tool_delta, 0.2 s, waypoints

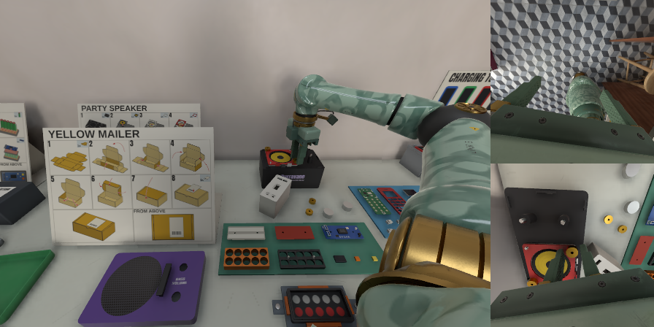R 174 323 514, -1 100 0, 28 1 -96, 29. L -424 304 -339, 0 100 1, 20 -1 98, 110. Base. Head -44 34. Camera 1261, 0 56 83, 100 0 0

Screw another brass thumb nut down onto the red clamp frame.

R500500498500500456505 L500500500 B500500500
